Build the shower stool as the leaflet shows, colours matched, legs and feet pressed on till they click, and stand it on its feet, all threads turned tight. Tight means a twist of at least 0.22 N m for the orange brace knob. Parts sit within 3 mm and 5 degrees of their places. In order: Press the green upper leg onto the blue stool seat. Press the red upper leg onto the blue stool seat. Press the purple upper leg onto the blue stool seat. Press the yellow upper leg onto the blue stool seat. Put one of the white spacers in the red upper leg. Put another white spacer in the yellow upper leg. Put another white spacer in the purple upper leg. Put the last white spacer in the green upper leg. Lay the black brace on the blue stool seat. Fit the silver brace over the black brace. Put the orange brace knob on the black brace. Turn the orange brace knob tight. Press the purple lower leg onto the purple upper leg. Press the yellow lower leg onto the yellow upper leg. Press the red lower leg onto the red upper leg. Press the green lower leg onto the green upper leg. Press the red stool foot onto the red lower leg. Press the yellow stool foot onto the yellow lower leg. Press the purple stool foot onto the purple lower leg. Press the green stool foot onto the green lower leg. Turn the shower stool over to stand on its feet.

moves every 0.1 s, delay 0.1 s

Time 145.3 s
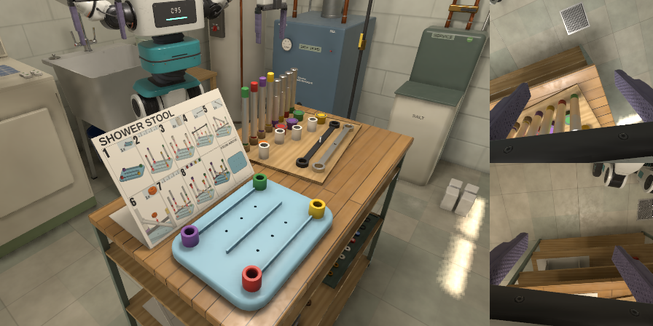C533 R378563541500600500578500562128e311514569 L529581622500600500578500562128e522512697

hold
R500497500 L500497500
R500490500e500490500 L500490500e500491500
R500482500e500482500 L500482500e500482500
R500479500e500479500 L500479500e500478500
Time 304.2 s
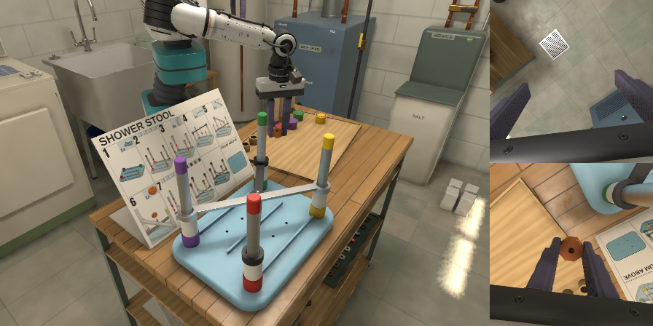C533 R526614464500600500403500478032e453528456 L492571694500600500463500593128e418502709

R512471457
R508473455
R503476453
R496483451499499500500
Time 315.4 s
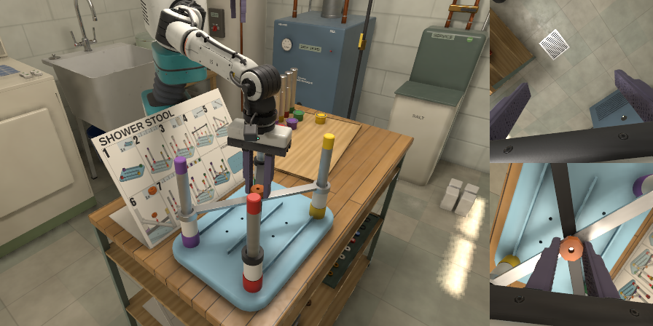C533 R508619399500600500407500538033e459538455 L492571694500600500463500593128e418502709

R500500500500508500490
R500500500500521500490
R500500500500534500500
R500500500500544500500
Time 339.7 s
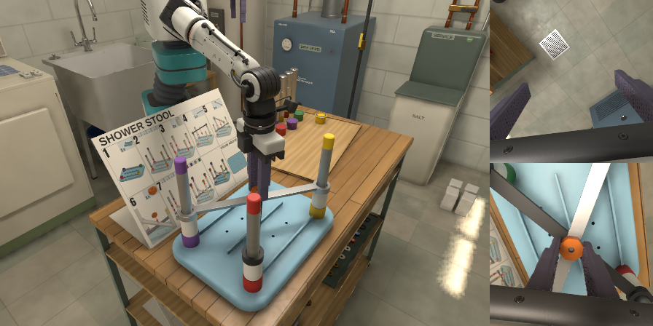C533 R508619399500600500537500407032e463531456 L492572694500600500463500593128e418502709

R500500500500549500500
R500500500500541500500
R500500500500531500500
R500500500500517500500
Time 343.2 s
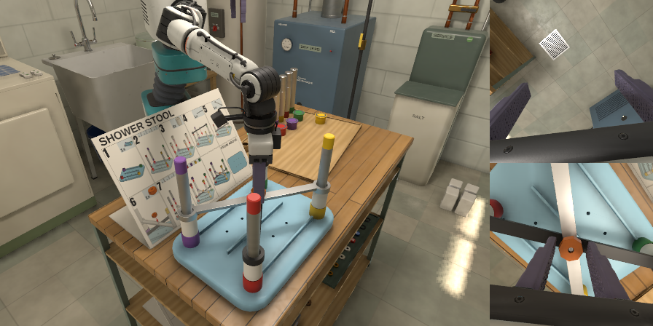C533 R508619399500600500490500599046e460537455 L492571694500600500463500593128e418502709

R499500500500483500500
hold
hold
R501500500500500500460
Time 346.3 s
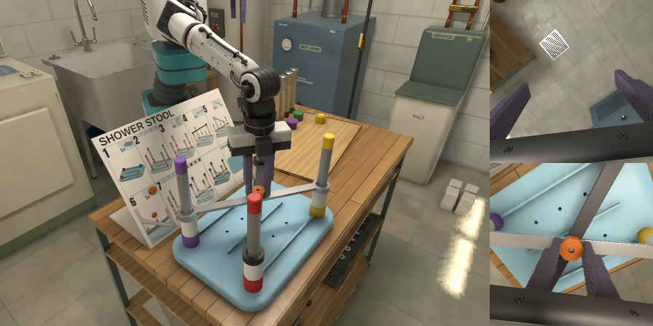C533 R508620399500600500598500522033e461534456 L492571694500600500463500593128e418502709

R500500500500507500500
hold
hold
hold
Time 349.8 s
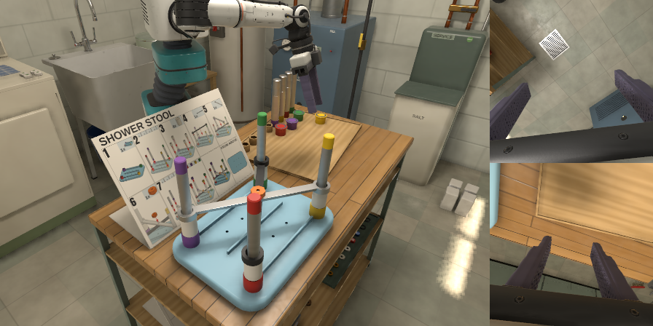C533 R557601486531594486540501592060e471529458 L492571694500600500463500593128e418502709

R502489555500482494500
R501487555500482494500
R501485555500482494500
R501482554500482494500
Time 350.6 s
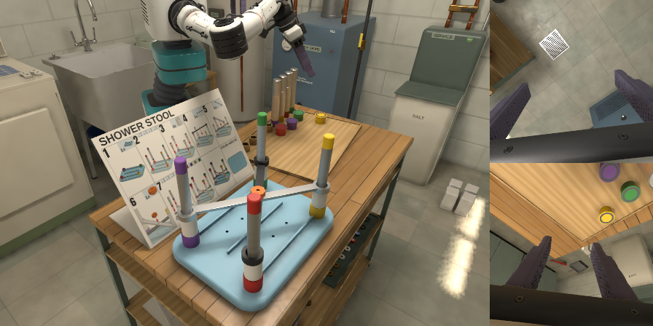C533 R558587534550586507486500599060e493546464 L492571694500600500463500593128e418502709

R505472551502482494500e535516527
R506470550502482494500
R506469549503482495500
R507469548503484496500
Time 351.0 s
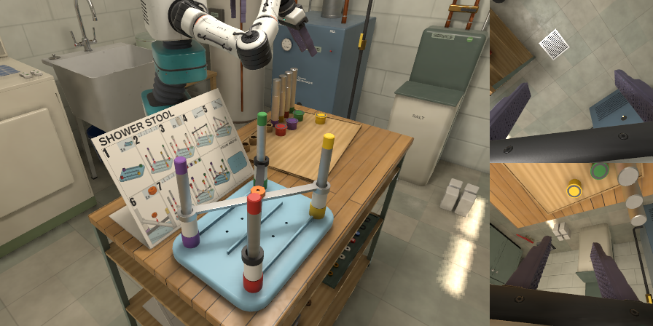C533 R561574556553581523460500592060e509555476 L492571694500600500463500593128e418502709

R507469546503486496500
R507470542502490497500
R507473536502494498500
R505480526501497498500
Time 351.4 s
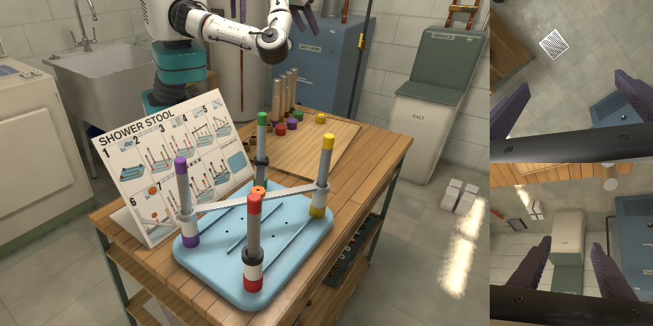C533 R564561576551578537442500581060e522555493 L492572694500600500463500593128e418502709

R503488515
R502494506
hold
R500500500
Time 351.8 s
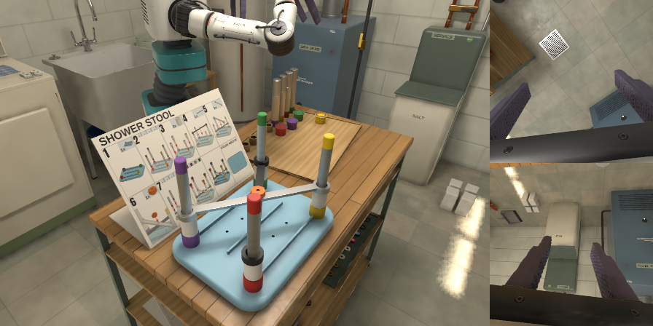C533 R565555584551577539439500580060e527552501 L492572694500600500463500593128e418502709

hold
hold
Re497490491
Re494479484
Re493477482
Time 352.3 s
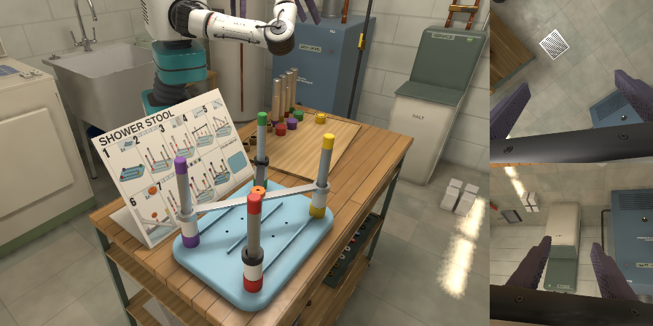C533 R565555584551577539439500580060e527550500 L492572694500600500463500593128e418502709

R500499500e492478485 Le500499500
Re492478487
Re492479489
Re492482489
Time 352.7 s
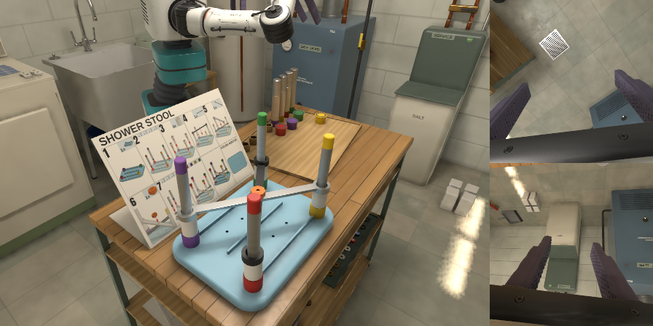C533 R565555584551577539440501580060e523540493 L492572694500600500463500593128e418502709

Re492482491
Re492482492
hold
hold
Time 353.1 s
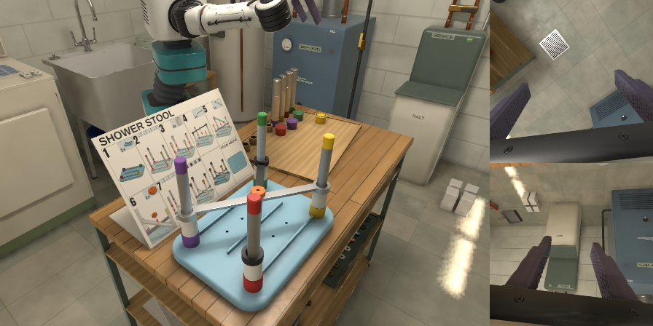C533 R565555584551577539440500580060e520532490 L492571694500600500463500593128e418502709

hold
hold
B500500496
B500500485
B500500471
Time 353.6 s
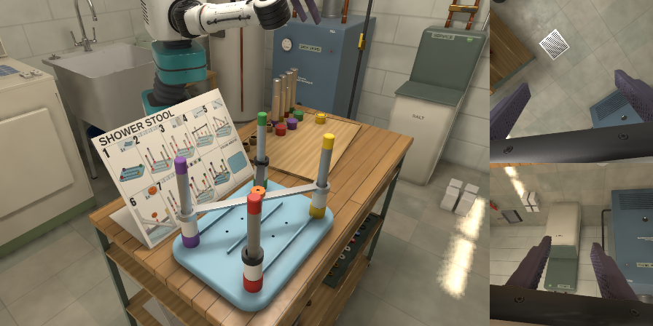C533 R565554584551577539440500580060e519531489 L492572694500600500464500593128e419502709

R500500498 L501500499 B500500457
B500500445
R500500499 L501500499 B500500436
R500500499 B500500431
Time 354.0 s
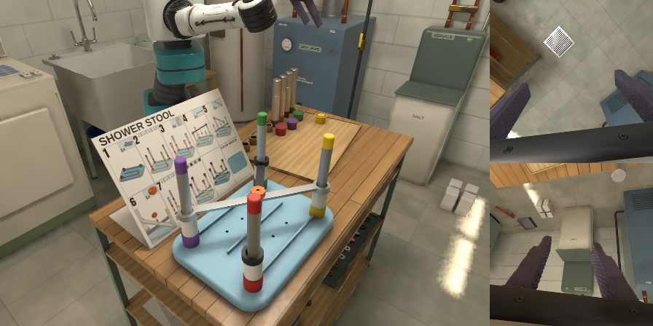C533 R564554566556577532450500587060e507532478 L505572684500600500475500597128e434502708

B500500429
B500500429
B500500433
B500500439
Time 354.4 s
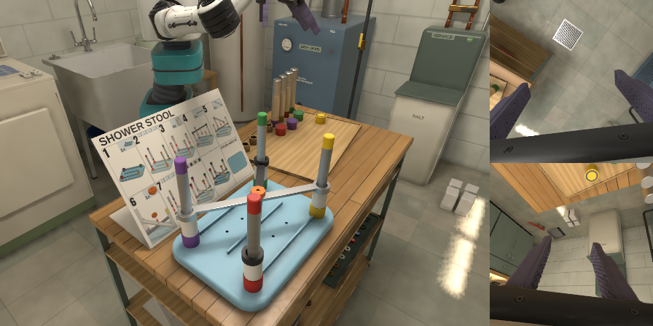C533 R557554536561577519470500595060e482532462 L525572664500600500497500600128e461502703

B500500449
B500500461
R500500501 B500500475
R501500501 L500500501 B500500489
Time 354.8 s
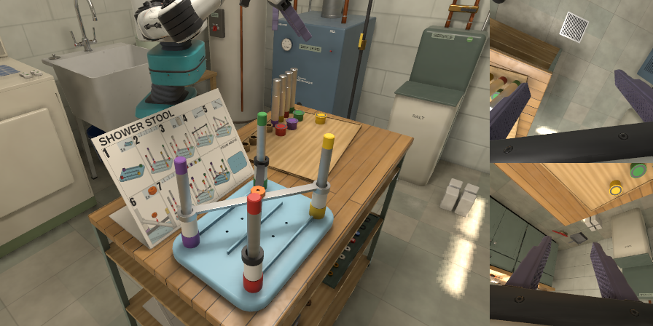C533 R548554515564576510485500599060e462532454 L537572647500600501513499599128e480502695

R501500502 L499500502
hold
hold
hold
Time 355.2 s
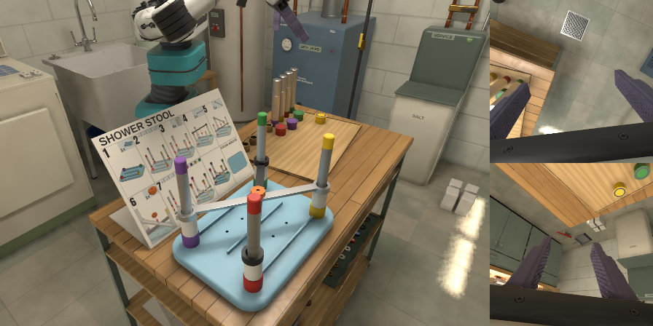C533 R546554513564577508487500599060e460532454 L537572645500600500515500599128e481502694

R497507504500499500493
R493516508500497500500
R490524512500492501500
R488528515500487501500
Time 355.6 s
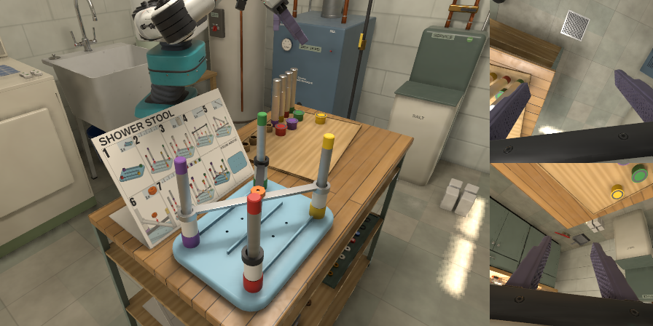C533 R545558515564577509485500599060e459533453 L537572645500600500515500599128e481502694

R486531518500483502500
R485533519500481502500
R484534518500481502500
R484534518499481502500
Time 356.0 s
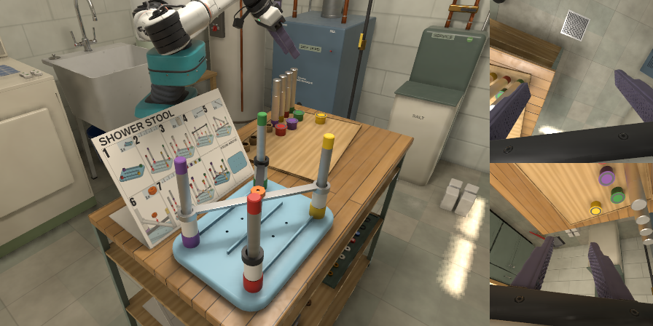C533 R539571522558578523462500593053e455539450 L537571645500600500515500599128e481502694

R485533518499481501500
R485534518499481501500
R486534518499481502500e500508499
R487534519499481502500
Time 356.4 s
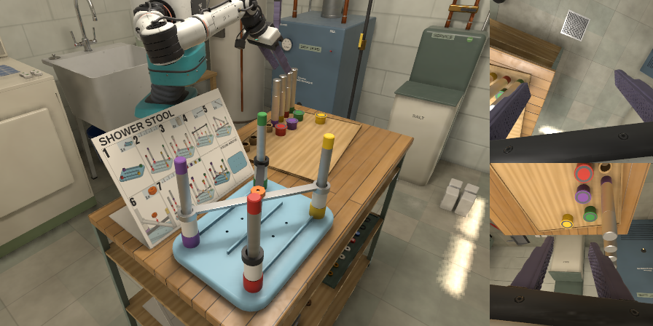C533 R533586530547580537437501578053e452545449 L537572645500600500515500599128e481502694

R490534519499481501500
R491535518499481501500
R493533518499483501500
R496531517499487501500
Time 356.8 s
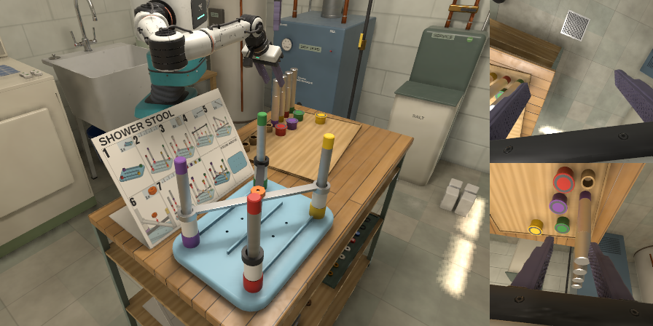C533 R528601538533581548417500556053e455549450 L537571645500600500515500599128e481502694

R499524513500492500500
R502515509500497500500
R502507504
hold
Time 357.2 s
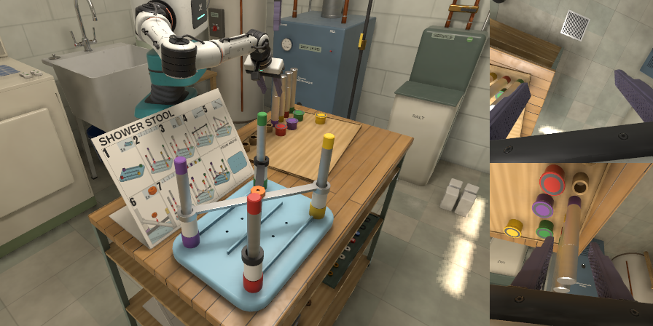C533 R527612544526582551411500545053e460554453 L538571645500600500515500599128e481502694

hold
R499500500
R500501501
R502505503
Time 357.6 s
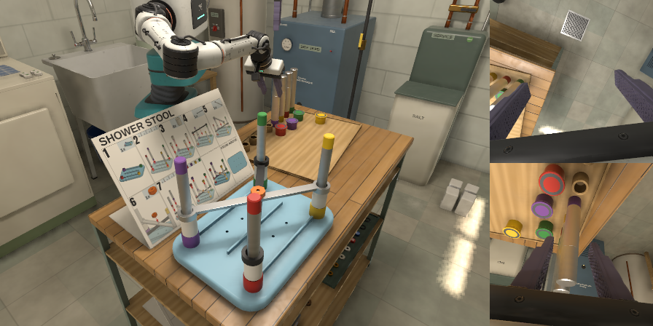C533 R527613545526582551411500545053e461554453 L537572645500600500515500599128e481502694

R503510506
R504515510
R505518511e511504507
R506518512e511504507
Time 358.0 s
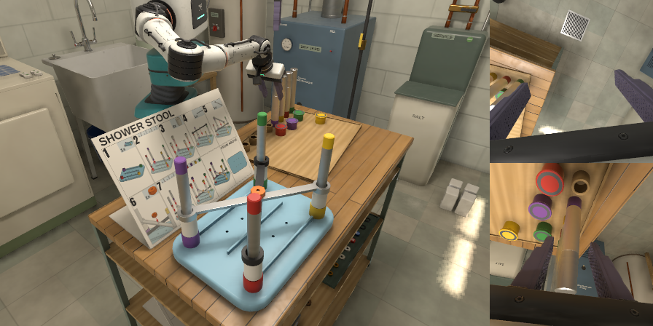C533 R529618548525582551411500545053e463556455 L537571645500600500515500599128e481502694

R506518511e511509509
R505519511e510511509
R506518511500500499500
R505515510
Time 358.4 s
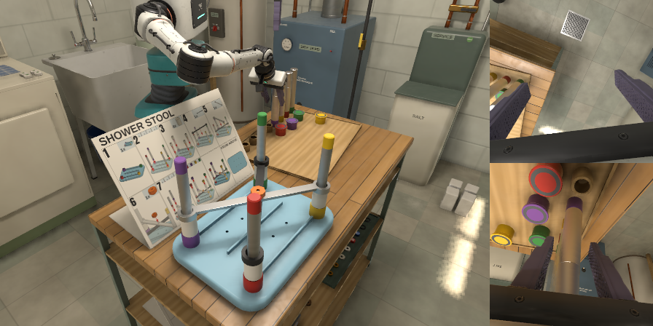C533 R531626553525582551411500545053e468560459 L538572645500600500515500599128e481502694

R503511507
R502506504
hold
hold
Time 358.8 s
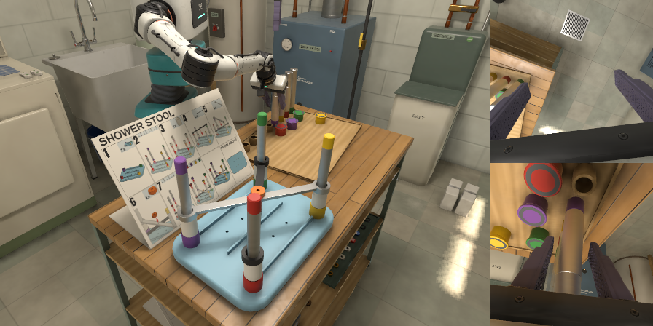C533 R533630556526582551411500545053e471563461 L537572645500600500515500599128e481502694

R500500499500500500460
R500500499500500500460
R500500500500500500460
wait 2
R500500500500500500464
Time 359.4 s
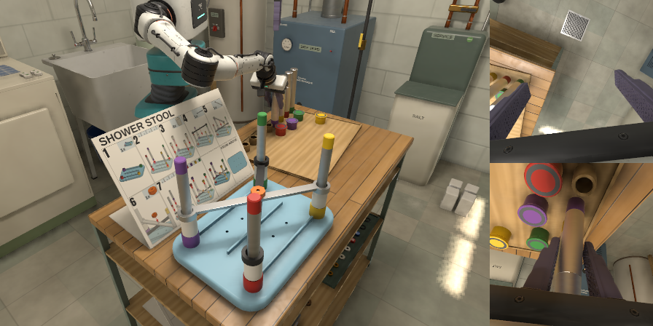C533 R533630556526582551411500545031e471563461 L537572645500600500515500599128e481502694

hold
hold
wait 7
R500492500
R500483500
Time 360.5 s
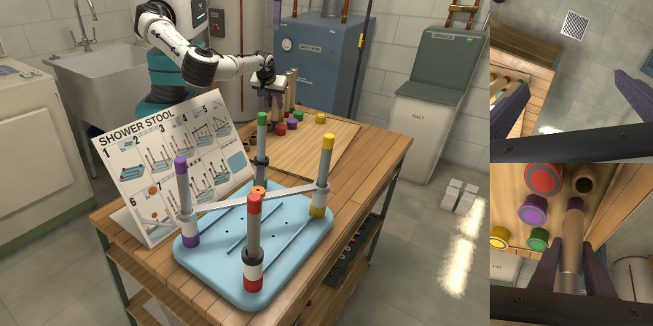C533 R533630556526582551411500545031e471563461 L537572645500600500515500599128e481502694

R500477500
R499476499
R498480494
R495486486
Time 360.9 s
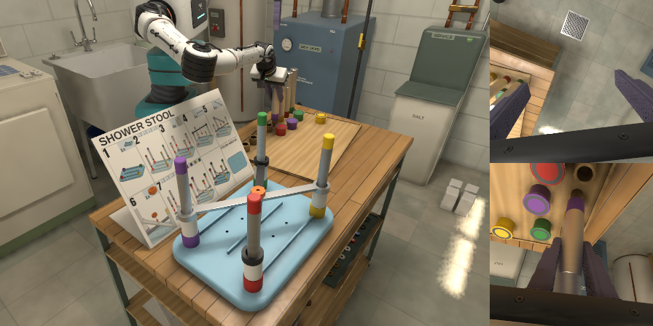C533 R533621555526582551411501545031e471559460 L538572645500600500515500599128e481502694

R491487474
R486486463
R484486456
R483486454
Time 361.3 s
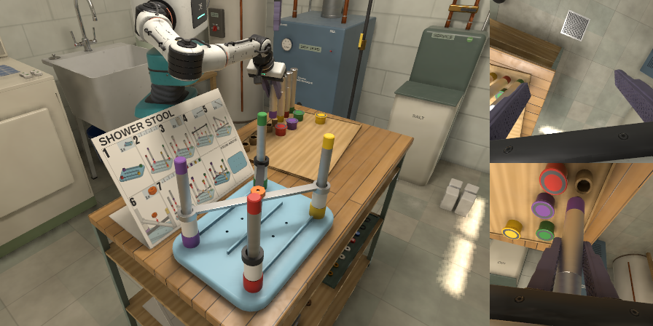C533 R529615545526582551411501545031e461555454 L538572645500600500515500599128e481502694

R483485453
R483484452
R483484452
R484484453
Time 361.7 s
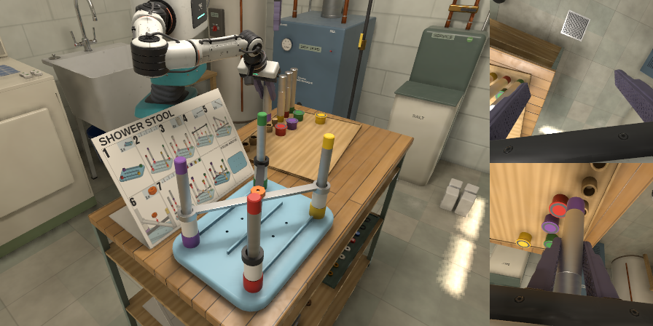C533 R521608524526582551411501545031e441551446 L538572645500600500515500599128e481502694

R485483453500503501500
R486481453500507501500
R487479453500511500500
R487479452500514500500
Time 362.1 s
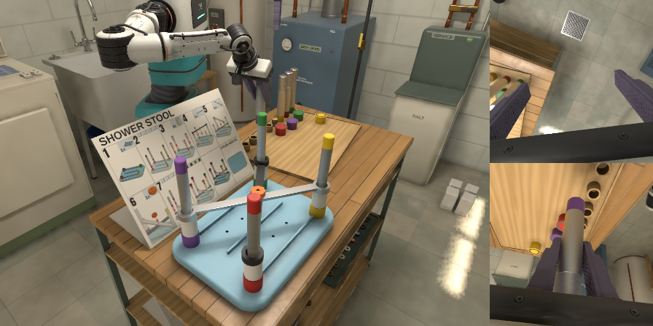C533 R514600503529582550413500550031e424546445 L538572645500600500515500599128e481502694

R488478453500516500500e463493504
R488477453500516501500e468498506
R488476454500516500500
R488475454500516500500
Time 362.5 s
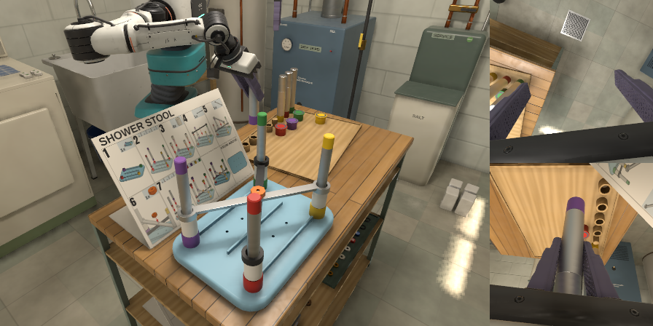C533 R508591482539582542427500568031e407543447 L537572645500600500514500599128e481502694

R488475454500516500500
R487476453500516501500
R486476453499516501500
R486477453499516500500
